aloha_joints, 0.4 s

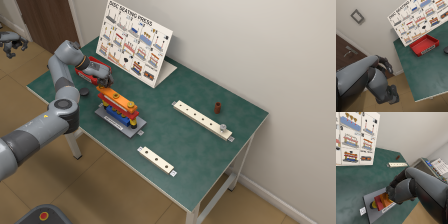R joints 75 7 -78 59 43 -95 118, 653 56 180, 0 1 -100, 67 -75 0, 0, tips 30 51 116, 24 56 123, 6 59 123, -14 43 56. L joints -20 72 6 119 45 -57 43, 494 470 203, 0 -1 -100, -97 -26 0, 19, tips 17 -22 108, 26 -70 109, 6 -44 75, -13 -40 67. Torso joints 730. Base. Camera 143 -816 1222, 45 42 -79, 69 -72 0
[-0.343, 1.250, 0.101, 2.079, 0.785, -0.989, 0.749, 0.19, 0.017, -0.022, 0.108, 0.026, -0.070, 0.109, 0.006, -0.044, 0.075, -0.013, -0.040, 0.067, 1.300, 0.118, -1.365, 1.038, 0.746, -1.656, 2.051, 0.00, 0.030, 0.051, 0.116, 0.024, 0.056, 0.123, 0.006, 0.059, 0.123, -0.014, 0.043, 0.056, 0.730, 0.000, 0.000, 0.000]

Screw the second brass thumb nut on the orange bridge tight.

[-0.353, 1.248, 0.110, 2.085, 0.785, -0.988, 0.749, 0.20, 0.017, -0.022, 0.108, 0.026, -0.070, 0.109, 0.006, -0.044, 0.075, -0.013, -0.040, 0.066, 1.302, 0.112, -1.363, 1.031, 0.750, -1.654, 2.040, 0.00, 0.021, 0.044, 0.118, 0.024, 0.056, 0.122, 0.006, 0.059, 0.122, -0.014, 0.042, 0.060, 0.730, 0.000, 0.000, 0.000]
